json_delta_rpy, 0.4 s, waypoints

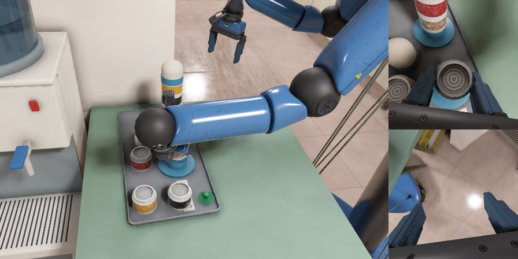R 535 -105 108, 7 5 -100, 97 -24 6, 94. L 511 366 74, 6 -65 -75, -100 -9 0, 54. Base. Camera 285 931 625, 24 -74 -63, -93 -35 6

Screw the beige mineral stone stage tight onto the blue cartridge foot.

{"right": {"position": {"x": -0.2, "y": -0.7, "z": 0.0}}, "left": {"position": {"x": 0.6, "y": -2.2, "z": -2.1}, "rotation": {"roll": 0.1, "pitch": 0.0, "yaw": 0.0}, "grip": 0.47}, "base": {"forward": 0.0, "left": -1.0, "turn_left": 0.0}}
